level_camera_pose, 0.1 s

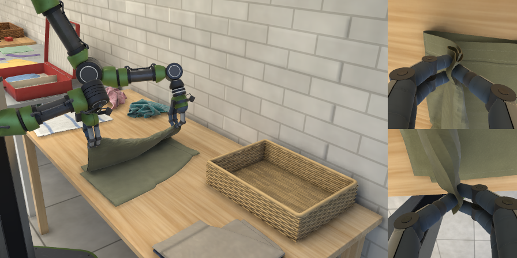R -363 617 1253, -4 99 11, 60 11 -79, 0, tips 0 -2 144, 12 13 146, -12 12 146. L -66 673 1563, -14 98 17, 61 22 -76, 0, tips 0 7 144, 12 -9 147, -12 -9 146. Base. Camera 777, 1 41 91, 100 -2 0
R409654563496599511560511421000t500500500i500500500m500500500 L484668641486598517561522424000t500500500i500500500m500500500 B500500500

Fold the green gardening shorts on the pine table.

R415658556499599513559512420000t500523485i500479491m500480492 L487670637485597519561524424000t500475485i500522489m500520490
